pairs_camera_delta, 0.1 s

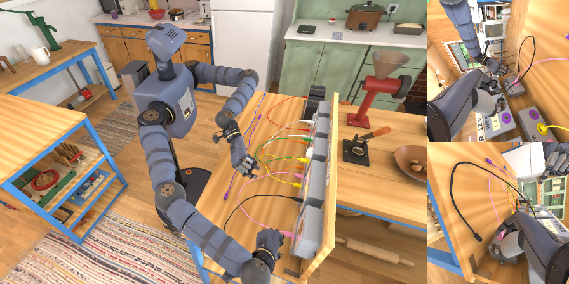R 207 350 712, 64 50 58, -6 -72 69, 11, tips 15 28 124, 15 66 126, 6 43 74, -10 40 66, -21 39 59. L 152 106 787, 80 59 14, 38 -67 64, 12, tips 15 -27 125, 15 -67 125, 6 -43 74, -10 -40 66, -21 -39 60. Base. Camera 1691, -7 -71 -70

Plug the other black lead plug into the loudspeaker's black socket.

R: position x=-1 y=+16 z=+15 rotation rx=+0.4 ry=+6.1 rz=-5.8 grip=-1 thumb thumb_x=+0 thumb_y=-1 thumb_z=+0 index index_x=+0 index_y=+0 index_z=+0 middle middle_x=+0 middle_y=+0 middle_z=+0 ring ring_x=+0 ring_y=+0 ring_z=+0 little little_x=+0 little_y=+0 little_z=+0 | L: position x=+0 y=+0 z=+0 grip=-1 thumb thumb_x=+0 thumb_y=+0 thumb_z=+0 index index_x=+0 index_y=+0 index_z=+0 middle middle_x=+0 middle_y=+0 middle_z=+0 ring ring_x=+0 ring_y=+0 ring_z=+0 little little_x=+1 little_y=+0 little_z=-1 | base forward=+0 left=+0 turn_left=+0.0
